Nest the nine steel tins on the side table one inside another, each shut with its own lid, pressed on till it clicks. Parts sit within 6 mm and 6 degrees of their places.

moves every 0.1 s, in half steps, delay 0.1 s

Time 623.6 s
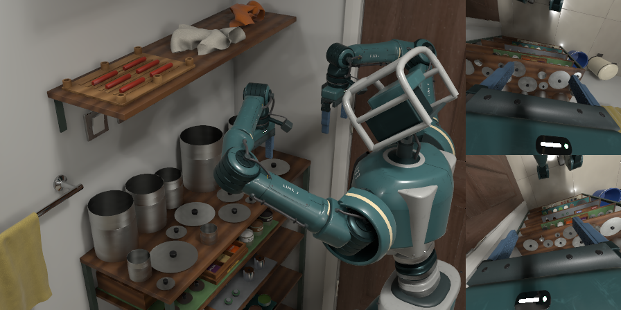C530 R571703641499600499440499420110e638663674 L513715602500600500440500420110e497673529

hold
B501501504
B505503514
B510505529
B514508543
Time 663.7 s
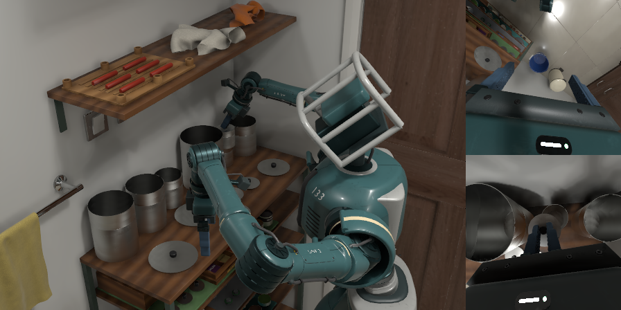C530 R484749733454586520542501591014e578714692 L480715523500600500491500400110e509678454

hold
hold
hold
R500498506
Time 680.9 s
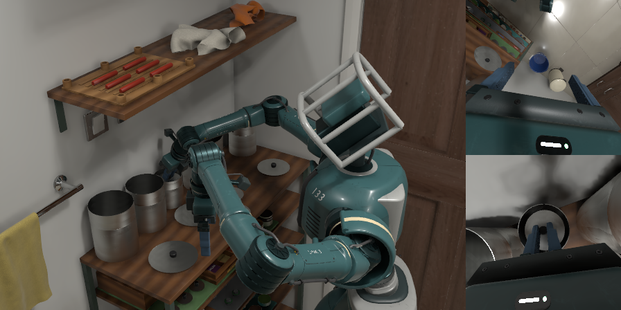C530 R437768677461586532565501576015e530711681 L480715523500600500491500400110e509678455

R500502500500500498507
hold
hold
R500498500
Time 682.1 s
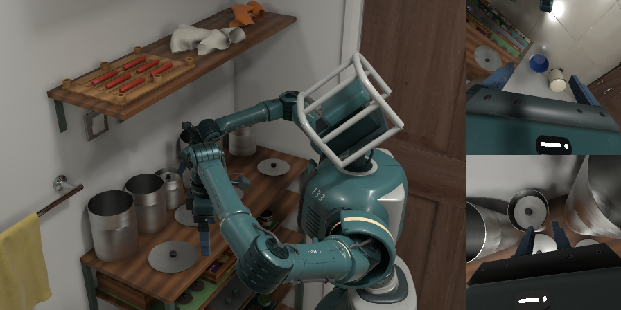C530 R454761674456584531559501581036e544710688 L480715523500600500491500400110e509678455

R598528496503488503500
R595536501503488503500
R589544509503488503500
R586550515503488505500
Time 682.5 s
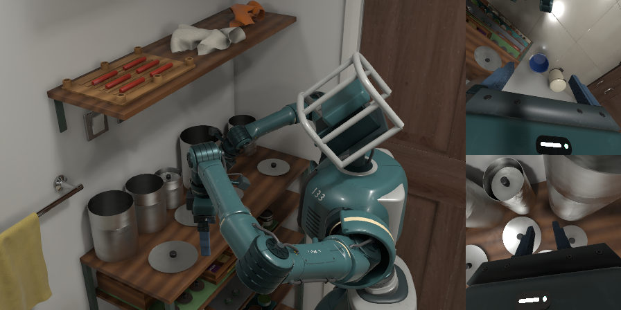C530 R475767674450582529552501586036e565713692 L480715523500600500491500400110e509678455

R580552523503488505500e604508488
R574550525501490504500e595508484 Le502494501
R555540523501492504500
R537528517501494504500
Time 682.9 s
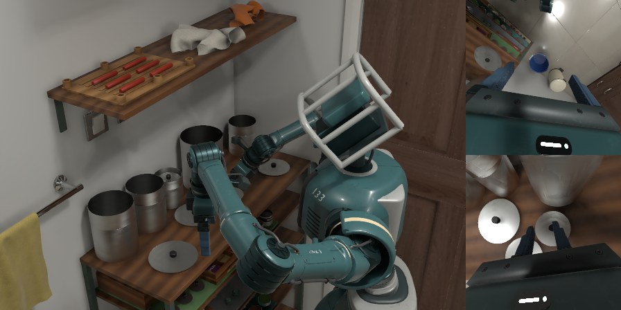C530 R492779679444579526544501590036e590715690 L481715523500600500491500400110e509677455

R521518509
hold
R500500500
hold
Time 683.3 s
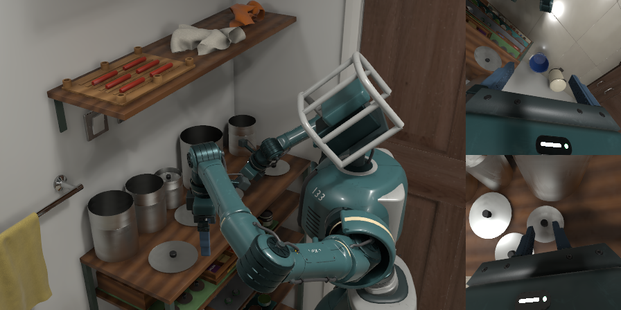C530 R494781680444578526543501590036e593714689 L480715523500600500491500400110e509677455

hold
hold
hold
R498500500
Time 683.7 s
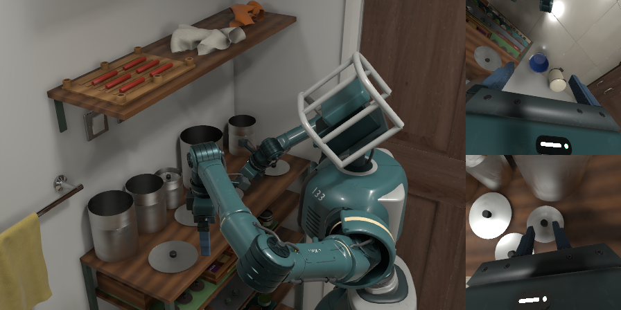C530 R494781681444578526543501590036e593714689 L480715523500600500491500400110e509677455

hold
hold
hold
R487516505
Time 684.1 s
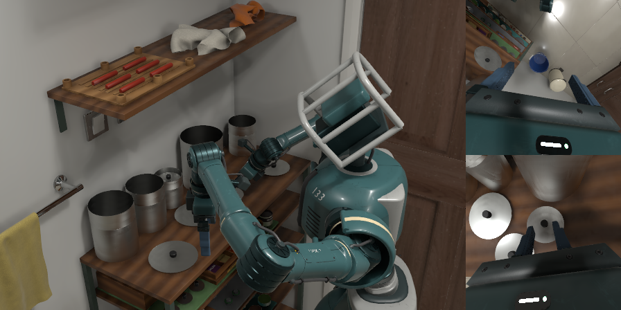C530 R494781681444578526543501590036e593714689 L480715523500600500491500400110e509677455

R476530510500500500496
R476538512
R484534508500500500492
R491528504
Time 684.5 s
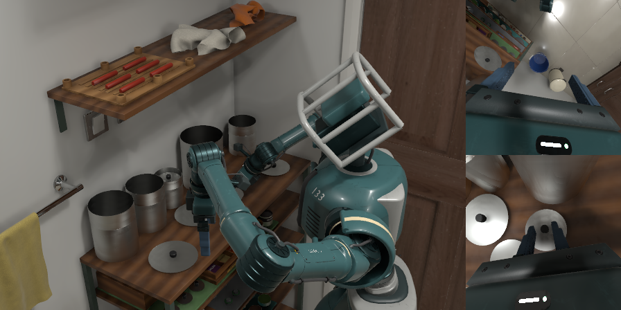C530 R490787683444579526543501590028e587715690 L480715523500600500491500400110e509677455

R496520501
hold
hold
R500500500
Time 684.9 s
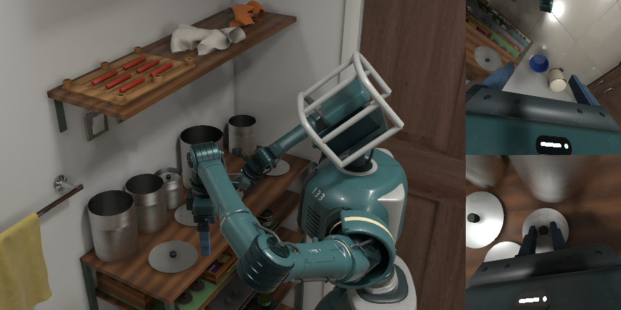C530 R489790683444579526543501590028e584715691 L480715523500600500491500400110e509677455

R500500500500500500472
hold
hold
hold
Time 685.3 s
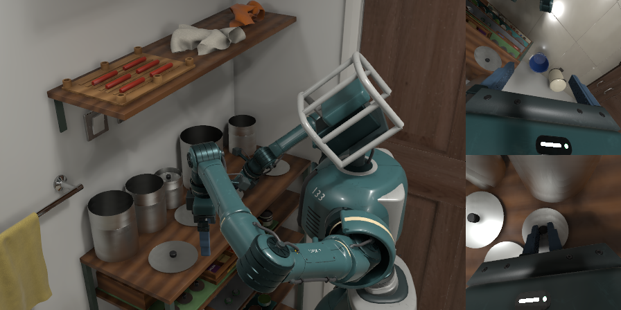C530 R489790683444579526543501590017e584715691 L480715523500600500491500400110e509677455

hold
hold
R498488500
R498468499
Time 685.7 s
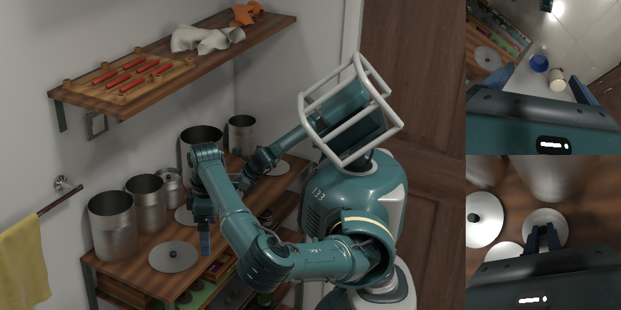C530 R489790683444579526543501590016e584715691 L480715523500600500491500400110e509677455

R496444493
R492426484
R480414476
R470412470
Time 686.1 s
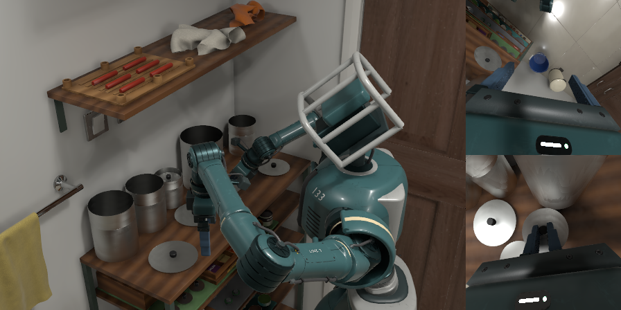C530 R488778681444579526543501590016e587714691 L481715523500600500491500400110e509677455

R453422469
R431438470
R413458475
R406474480
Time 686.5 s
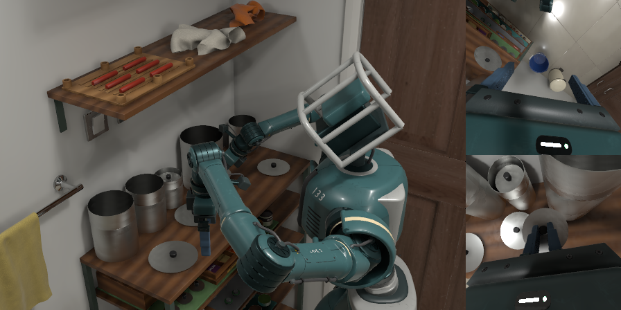C530 R476763674444579526543501590016e577714692 L481715523500600500491500400110e509677455

R404482489
R405486501e411484490 Le500500500
R420490510
R440494515
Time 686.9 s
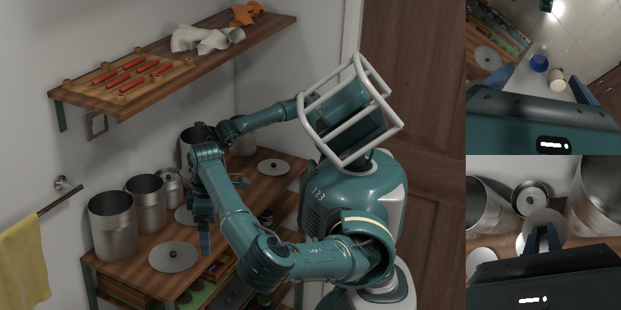C530 R457759673444579526543501590016e557711691 L480715523500600500491500400110e509677455

R467498515
hold
R499500502
hold
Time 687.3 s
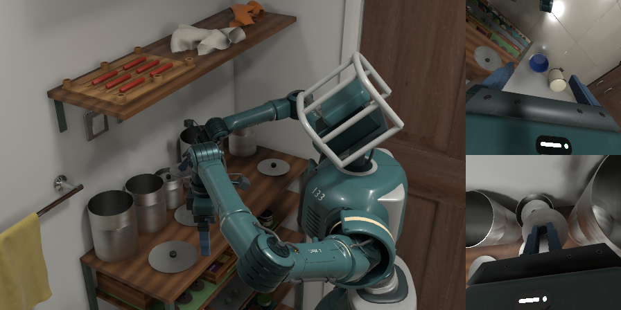C530 R451758675444579526543501590016e551710690 L480715523500600500491500400110e509677455

hold
R500500500
R496500501500500498500
R476502502498500492500
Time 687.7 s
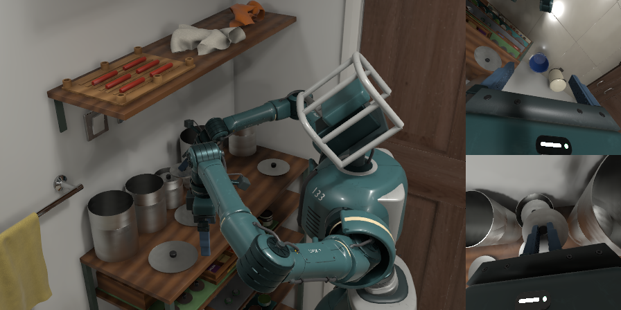C530 R451759675444579526543501590016e550710690 L480715523500600500491500400110e509677455

R453504502495500487500
R441510503491500482500
R445512504492500484500
R462510503496500491500
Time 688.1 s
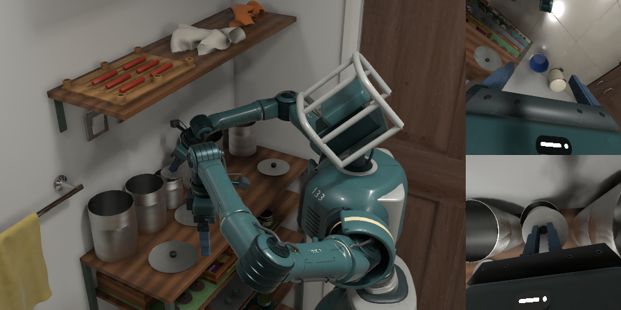C530 R440760676454586521543501590016e537709685 L480715523500600500491500400110e509677455

R480508503
R489506505500500500500
R491504504
R495504503503500505500
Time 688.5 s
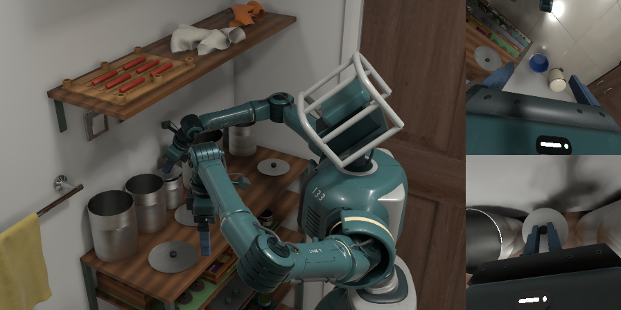C530 R436762676455587521543501590016e534709683 L480715523500600500491500400110e509677455

R500506500505500513500
R502508500509500518500
R502508500509500518500
R500506500505500513500
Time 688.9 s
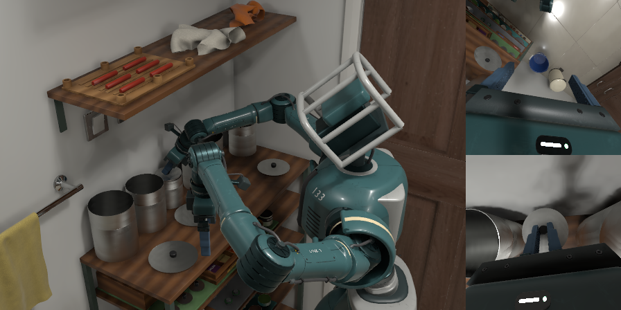C530 R436763676447581525543501590016e536710685 L481715523500600500491500400110e509677455

hold
R500502500
hold
hold
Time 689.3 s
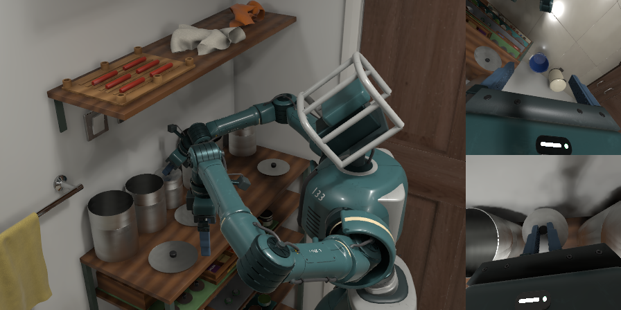C530 R437763676444578526543501590016e538711686 L480715523500600500491500400110e509677455

R498508500500500498500
R498516500499500496500
R498522500
R498526500497500497500
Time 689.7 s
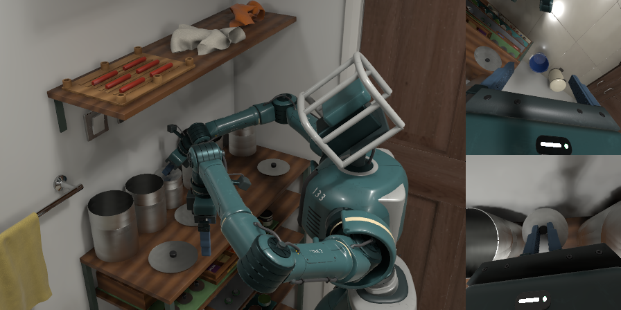C530 R436763676444579526543501590016e538711685 L481715522500600501491500400110e509677455

R499528502
R497524503
R499512502500500498500e500494498
R500498500500500500500
